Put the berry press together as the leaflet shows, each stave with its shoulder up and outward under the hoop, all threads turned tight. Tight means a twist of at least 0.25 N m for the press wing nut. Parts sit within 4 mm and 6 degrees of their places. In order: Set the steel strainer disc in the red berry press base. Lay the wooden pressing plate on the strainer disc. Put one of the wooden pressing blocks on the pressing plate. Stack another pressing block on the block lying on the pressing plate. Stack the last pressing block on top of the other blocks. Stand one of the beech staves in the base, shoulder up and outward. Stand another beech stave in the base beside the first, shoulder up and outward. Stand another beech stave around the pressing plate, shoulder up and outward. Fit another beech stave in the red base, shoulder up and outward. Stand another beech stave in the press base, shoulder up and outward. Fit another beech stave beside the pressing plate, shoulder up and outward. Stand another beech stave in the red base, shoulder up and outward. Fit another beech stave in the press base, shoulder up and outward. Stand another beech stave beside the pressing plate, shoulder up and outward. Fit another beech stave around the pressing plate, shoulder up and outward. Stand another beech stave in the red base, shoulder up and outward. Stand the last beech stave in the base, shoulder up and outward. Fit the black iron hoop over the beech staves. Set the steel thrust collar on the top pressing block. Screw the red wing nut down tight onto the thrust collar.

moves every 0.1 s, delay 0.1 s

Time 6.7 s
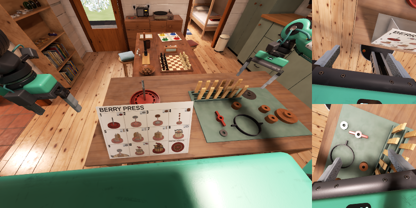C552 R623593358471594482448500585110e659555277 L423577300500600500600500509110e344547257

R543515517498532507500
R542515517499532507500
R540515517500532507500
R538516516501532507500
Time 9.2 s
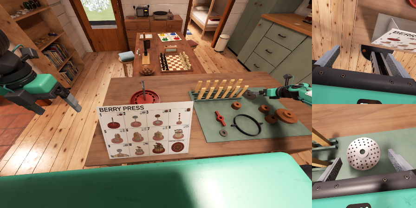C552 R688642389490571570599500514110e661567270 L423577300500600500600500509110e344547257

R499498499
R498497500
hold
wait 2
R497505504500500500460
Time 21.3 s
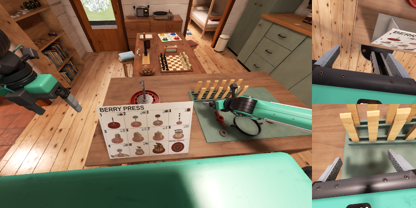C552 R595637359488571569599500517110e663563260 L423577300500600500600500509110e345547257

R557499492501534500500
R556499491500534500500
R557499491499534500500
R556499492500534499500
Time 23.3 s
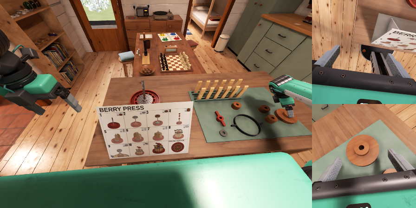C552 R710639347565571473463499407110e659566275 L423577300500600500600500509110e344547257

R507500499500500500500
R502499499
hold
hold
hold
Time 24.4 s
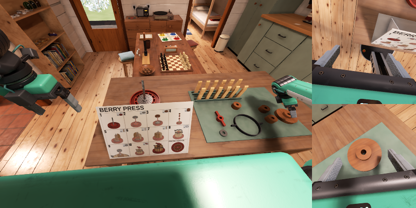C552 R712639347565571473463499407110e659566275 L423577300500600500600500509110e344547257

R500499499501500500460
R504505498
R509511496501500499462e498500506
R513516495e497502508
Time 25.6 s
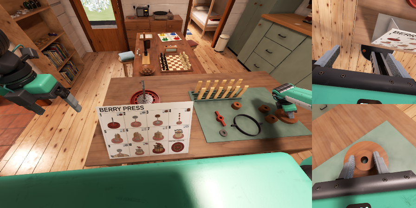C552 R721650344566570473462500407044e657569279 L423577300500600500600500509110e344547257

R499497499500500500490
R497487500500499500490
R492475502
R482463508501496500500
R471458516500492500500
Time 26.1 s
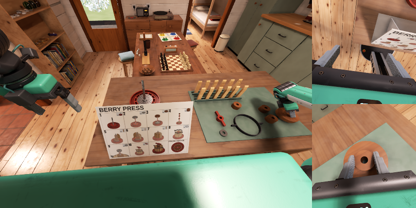C552 R718644345566571474464500407044e659566275 L423577300500600500600500509110e344547257

R461457524500485500500
R454461530500478500500
R449465533500471500500
R447469534500467500500
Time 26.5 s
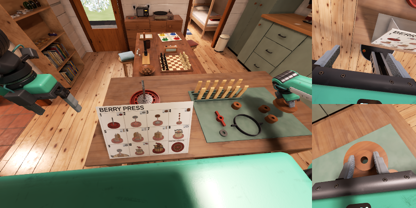C552 R701627356570571492489500401044e661562268 L423577300500600500600500509110e344547257

R445472533500464500500
R443474532500464500500
R441476531500464501500
R439478530500463501500
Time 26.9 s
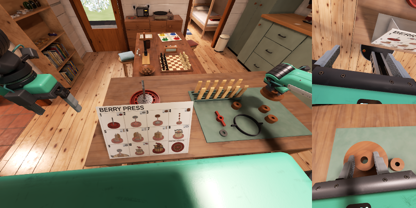C552 R678615370565571528539500408044e663561263 L423577300500600500600500509110e344547257

R437479527499463501500
R436480524499463500500
R434481521500463501500
R433483517500463501500
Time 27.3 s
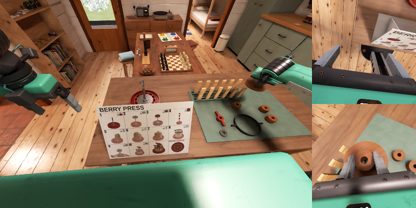C552 R651607380541572556581499441044e663560262 L423577300500600500600500509110e344547257

R432483513500463501500e499495504 Le501500501
R430484509500463501500
R430484505500463501500
R429487501500463500500
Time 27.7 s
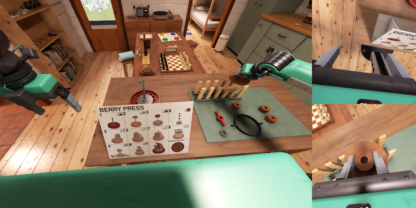C552 R623601385507573568599500490044e663559264 L423577300500600500600500509110e344547257

R429487496500463500500
R429488492500463501500
R430489489500463501500e494495520
R431489486500463501500e492493523
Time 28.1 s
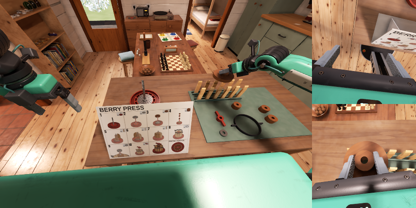C552 R597596383476573564594500535044e661558269 L423577300500600500600500509110e344547257

R431490483500463501500
R431491480500463501500
R431491478500463502500
R432493476500463502500
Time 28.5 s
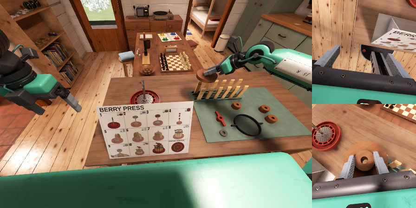C552 R566592375443572539557500582044e656556283 L423577300500600500600500509110e345547257

R433494475500464502500e476497544
R433494474500464501500
R433495474500465501500
R434496474500467501500
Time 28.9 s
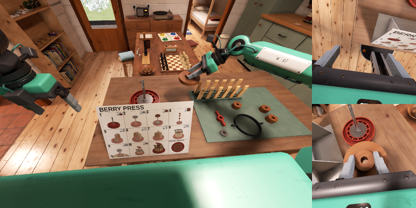C552 R538589364430572505508501600044e645555302 L423576300500600500600500509110e345547257

R437498477500474501500
R442499482500481501500e460500540
R451501489500488500500
R460502495500493500500
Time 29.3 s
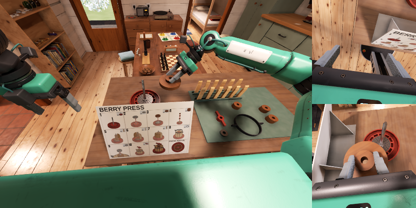C552 R512589355432571480473501596044e628556319 L423576300500600500600500509110e345547257

R471503501
R481503505
R491501503
hold
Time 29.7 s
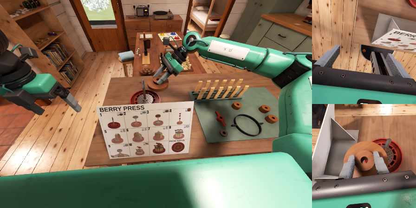C552 R501591356433571477469502595044e621556325 L423576300500600500600500509110e345547257

R501499499
hold
hold
hold
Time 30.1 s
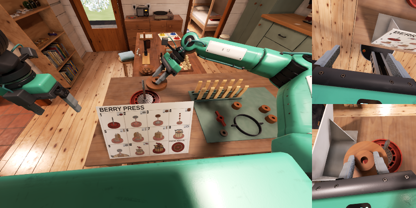C552 R501591356433571478470501595044e621556325 L423576300500600500600500509110e345547257

R502499499
hold
R502499499
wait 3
R492499504
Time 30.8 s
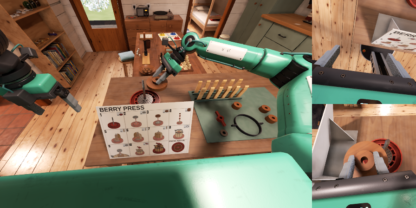C552 R501591357433571478470501595044e621557325 L423576300500600500600500509110e345547257

R484500510
R476501515
R473501518
R471501518
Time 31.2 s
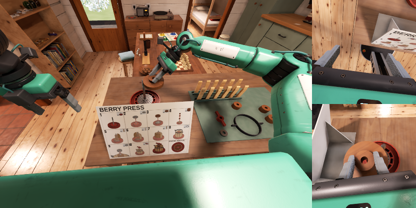C552 R493592361433571477469502595044e611557330 L423576300500600500600500509110e345547257

R472502518e468501515
R476503515e470500513
R481503512500500501500e475501510
R490504507
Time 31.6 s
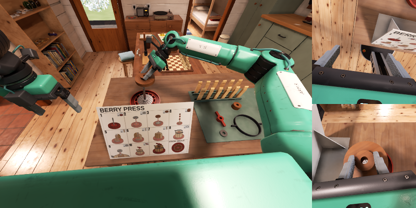C552 R483594368434571477469502595044e602558334 L423577300500600500600500509110e345547256

R498504502
R501504499
R502504498
R501505499
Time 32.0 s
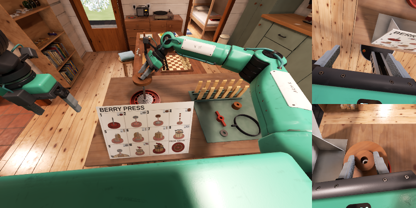C552 R480595370433571477469501595044e599558336 L423577300500600500600500509110e345547256

R501506499
R501507499
R501508498
R502513499
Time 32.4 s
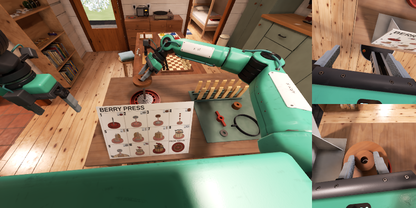C552 R480599370433571477469501595044e599561336 L423577300500600500600500509110e345547256

R502520499
R501530499
R501538499
R501543499
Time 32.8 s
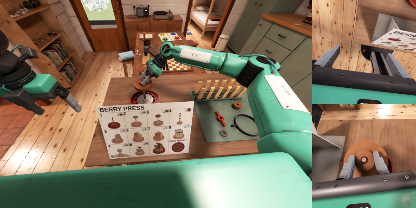C552 R480609370433571477469501595044e598567335 L423577300500600500600500509110e345547256

R502545499
R502542498
R502536499e495516499
R501529499e494512500
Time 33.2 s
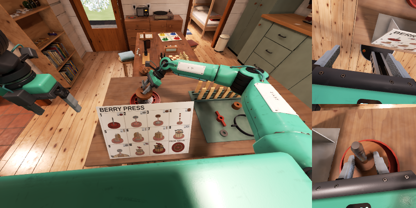C552 R480628370433570477469501595044e597577335 L423577300500600500600500509110e345547256

R501523499e496511499
R501516498e496512499
R501508499
R501504499
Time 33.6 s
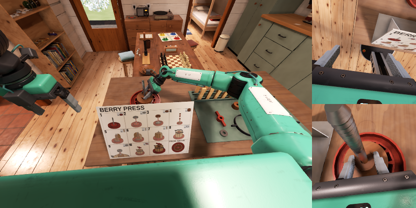C552 R480637370433570477469501595044e596581334 L423577300500600500600500509110e345547256

R501504499500500499500
hold
hold
R501504499500500499520
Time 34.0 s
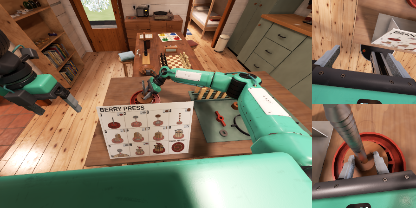C552 R480637370432570477469501595044e596581335 L423577300500600500600500509110e345547257

hold
hold
hold
R505495500
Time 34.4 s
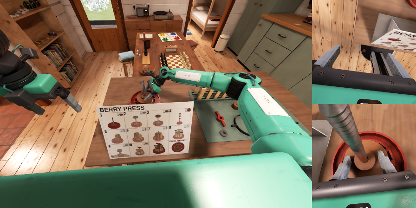C552 R480638370433571477469501595064e596581334 L423577300500600500600500509110e345547257

R512488502
R523479504
R534475504
R545476500500501500500
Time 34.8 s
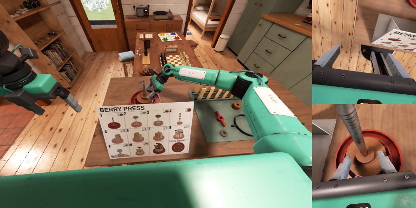C552 R487632371433571478469501595064e600579333 L423577300500600500600500509110e345547256

R556483492500503500500
R563490486500504500526e554490471
R564495483500505500500
R563498482500506500500
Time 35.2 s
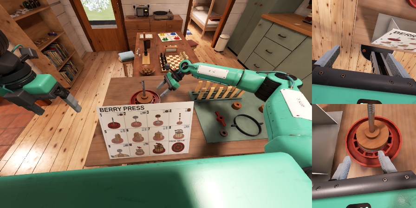C552 R513626368432571482475501597087e625573321 L423577300500600500600500509110e345547256

R564501482500506500500
R564502483500506500500
R564503485500506500500e539494456
R564504486500506500500e535493455
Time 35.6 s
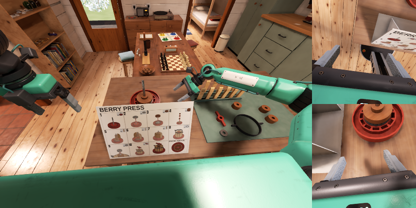C552 R540627361430571489485500599090e644571302 L423576300500600500600500509110e345547257

R564505488500506500500e530493456
R564505490500506500500
R565506492500507500500
R565506494500507500500
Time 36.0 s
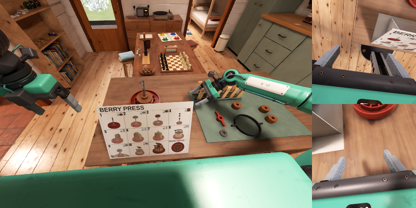C552 R564629358429571495493500600090e654569288 L423577300500600500600500509110e345547257

R565507496500506500500
R564507498500506500500
R564507500500507499500
R564507502500507499500
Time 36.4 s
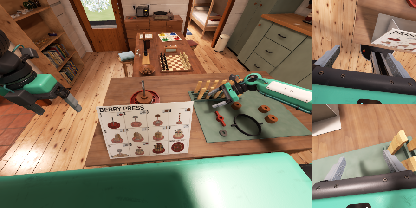C552 R595633358429570503504500600090e661567270 L423577300500600500600500509110e344547257

R563507505500507500500
R563508506500507500500
R563509507500507500500
R559509507500506500500
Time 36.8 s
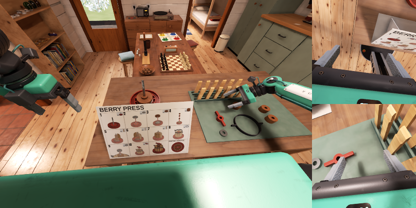C552 R622637361430570510514500599090e662567266 L423577300500600500600500509110e344547257

R553507507500505499500e498502511
R546506506500504499500
R538505505
R528505501
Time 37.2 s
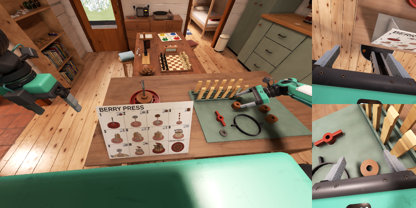C552 R642639364430570514520500598090e661568270 L423576300500600500600500509110e344547257

R520503499500501499500
R512502498
R505500498
hold
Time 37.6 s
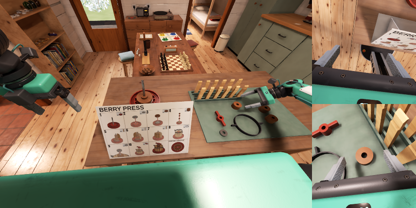C552 R649641364431571515521500598090e660569272 L423576300500600500600500509110e344547257

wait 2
R499499499
hold
R498499499
hold
R498498499
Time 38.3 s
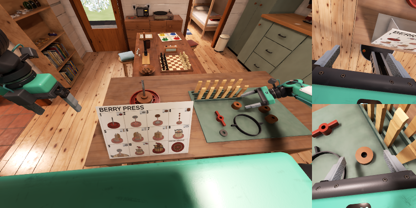C552 R648641364431571515521500598090e660569271 L423576300500600500600500509110e344547257

hold
hold
R496505499500500501484
R493513500500500501477
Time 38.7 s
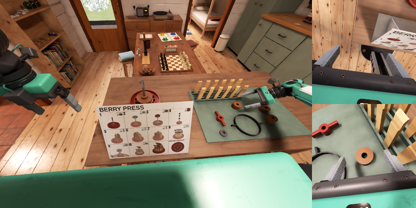C552 R648642364431571515521500598088e660569272 L423576300500600500600500509110e344547257

R491518501
R491518501
R492516500
R493513500
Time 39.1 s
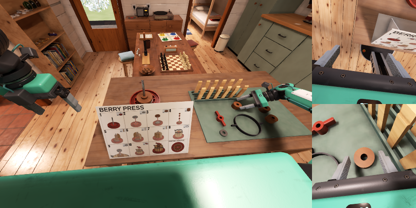C552 R644650364430570515521500598067e659572274 L423576300500600500600500509110e344547257

R495508500
R497503500500500499460
R499500500500500499460
R499499499501500500460
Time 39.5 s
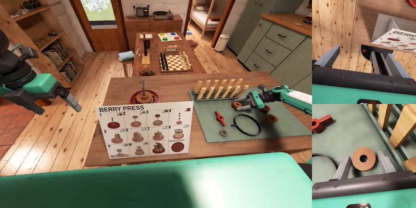C552 R643652365431571514521500598051e659573275 L423576300500600500600500509110e344547257

R499499499501500500490
R498498499500500500490
R492493500500500500490
R484486500
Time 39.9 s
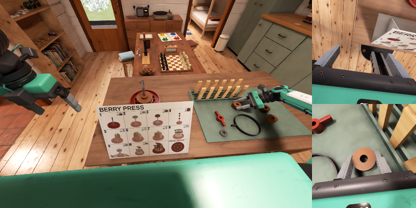C552 R642652365431570515521500598050e659572274 L423576300500600500600500509110e344547257

R472480500500499500500
R460478500
R450476500500497500500
R444474500500496500500
